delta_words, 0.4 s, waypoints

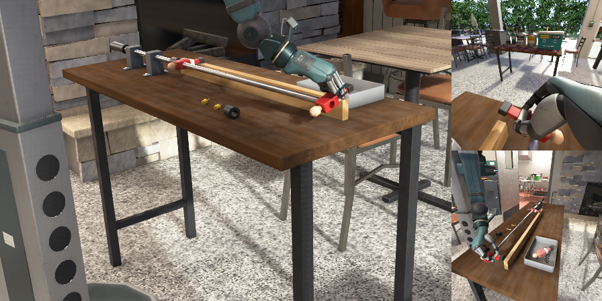R 233 365 1338, 52 77 37, 57 0 -82, 12, tips 16 27 124, 16 62 125, 6 45 62. Base. Camera 442, -2 34 94, 100 6 0

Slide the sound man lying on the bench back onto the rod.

R left 18 down 6 away 28 tipaway 2 tipright 3 close 12t502518495i502483495m500500500 B500500500
